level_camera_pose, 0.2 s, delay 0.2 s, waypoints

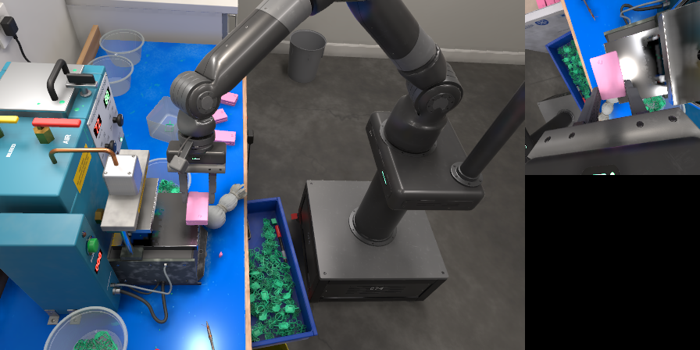R -82 663 467, 1 95 -31, -100 0 -3, 44. Camera 856, 6 78 63, 100 -8 0
R480666367501595469400500497044

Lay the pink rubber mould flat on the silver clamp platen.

R481665367501595469400500496038
